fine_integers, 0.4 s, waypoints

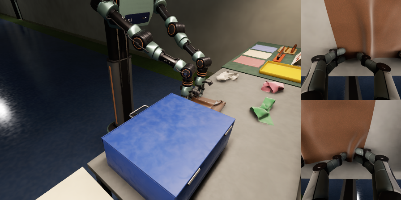R 609 -76 838, 4 5 -100, 1 -100 -5, 20, tips 0 -19 145, 12 19 146, -12 17 146. L 600 78 837, -1 -5 -100, 1 -100 5, 27, tips 0 23 145, 12 -21 146, -12 -22 146. Base. Camera 1048 -910 1458, -56 63 -54, 75 66 0
60860,-7594,83793,-30922,-69,-665,2001,0,-1915,14540,1151,1851,14642,-1152,1740,14620,60020,7824,83745,30909,85,-138,2711,0,2287,14549,1151,-2108,14597,-1151,-2160,14605,0,0,0

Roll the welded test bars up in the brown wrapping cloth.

60812,-7766,83673,-30898,-69,-657,690,0,-1172,14540,1152,1091,14647,-1151,1209,14612,60179,8428,83617,31263,81,-88,2819,0,2310,14555,1151,-2236,14683,-1152,-2228,14697,-10,0,0
